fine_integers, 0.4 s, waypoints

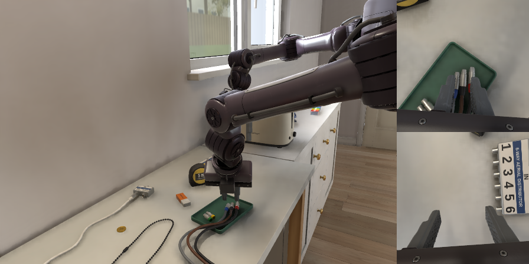R 477 -157 112, 0 34 -94, 86 -47 -17, 63. L 496 144 50, -2 -47 -88, -100 3 1, 21. Base. Camera 457 796 422, 17 -94 -29, -99 -16 -5
47729,-15701,11166,-24543,-14100,-2417,6277,49563,14445,4962,19175,-19674,4743,2088,0,0,0

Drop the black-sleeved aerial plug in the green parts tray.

47734,-15698,11169,-24489,-14115,-2285,6277,49678,16146,12683,19201,-19750,4820,5988,-28,-21,-2
